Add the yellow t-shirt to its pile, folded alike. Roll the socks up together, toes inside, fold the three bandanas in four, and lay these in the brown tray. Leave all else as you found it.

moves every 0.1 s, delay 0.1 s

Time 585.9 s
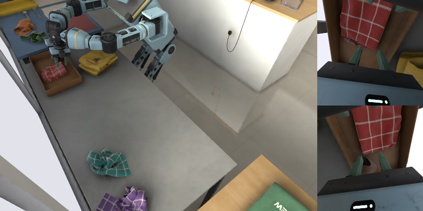C550 R320723543480597485423475442044e343674627 L336721521481597485577524558044e423678521

R500475498500500500500 L499475498
R500477497500500501500 L500477497499500501500
R499475495 L500476495
R500477494499500501500 L500477493499500501500
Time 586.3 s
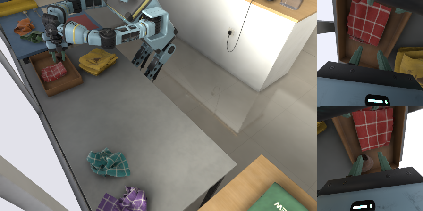C550 R320712542480597485423475442044e345668625 L336710521480597485577525558044e422672522

R500481493 L499480493499500501500
R499485495499500501500 L499485495
R500490496 L499490497500500501500
R500493498500500501500 L500494498
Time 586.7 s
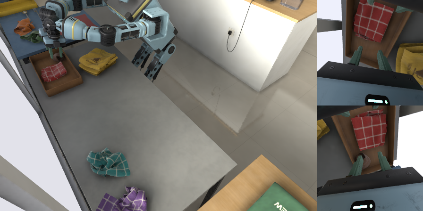C550 R319704540479596483423474442044e348664622 L336702518479596484577526558044e422668523

L500497498
L500499499
hold
hold
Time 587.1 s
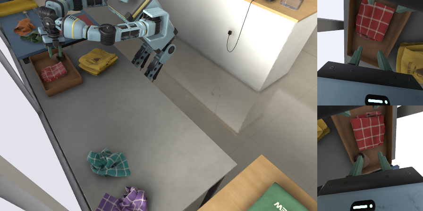C550 R319702539479596483423473442044e349663622 L336700517478596484577527558044e422667523

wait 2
B500502500
B500504500
R500500499 B500506500
B500508500
